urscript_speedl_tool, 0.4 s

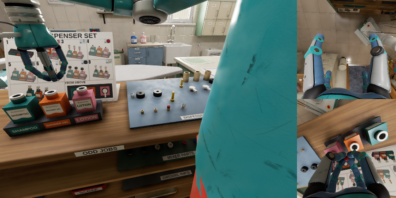R -273 118 322, 1 100 0, -60 0 80, 8, tips 0 -11 123, 11 0 122, 0 11 123, -11 0 122. L -456 -44 -142, 0 100 0, 53 0 85, 126, tips 0 73 123, 73 0 123, 0 -73 123, -73 0 123. Base. Head -58 31. Camera 279, 0 52 86, 100 0 0

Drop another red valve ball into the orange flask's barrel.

speedl(in_tool([0.047, 0.028, 0.020, 0.00, 0.00, 0.00]), a=5) # right
rq_move(255) # right
set_thumb([0.000, -0.002, 0.000]) # right
set_index([0.000, 0.000, 0.000]) # right
set_middle([0.000, 0.000, -0.002]) # right
set_ring([-0.002, 0.000, 0.000]) # right
speedl(in_tool([0.000, 0.000, 0.000, 0.00, 0.00, 0.00]), a=5) # left
rq_move(0) # left
set_thumb([0.000, 0.000, 0.000]) # left
set_index([0.000, 0.000, 0.000]) # left
set_middle([0.000, 0.000, 0.000]) # left
set_ring([0.000, 0.000, 0.000]) # left
set_base([0.000, 0.000, 0.000])
set_head([0.00, 0.00])
